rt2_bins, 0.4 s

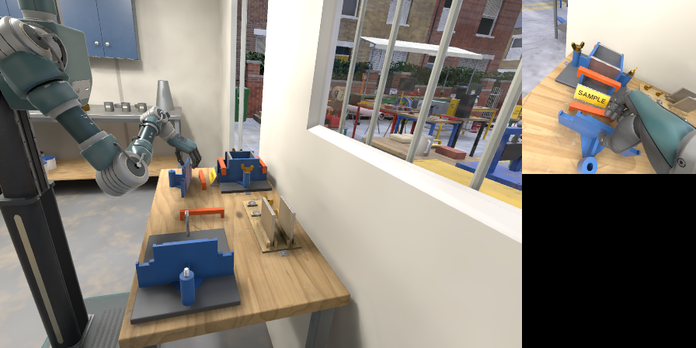R 402 144 106, 3 20 -98, 99 -14 0, 32, tips 15 23 124, 21 70 125, 4 70 125, -13 71 121, -28 72 109. Base. Camera 437 -885 478, 24 89 -38, 97 -24 6

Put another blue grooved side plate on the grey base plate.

0 128 128 106 128 128 128 197 128 131 128 128 122 128 128 122 128 128 124 128 128 122 128 128 128 128
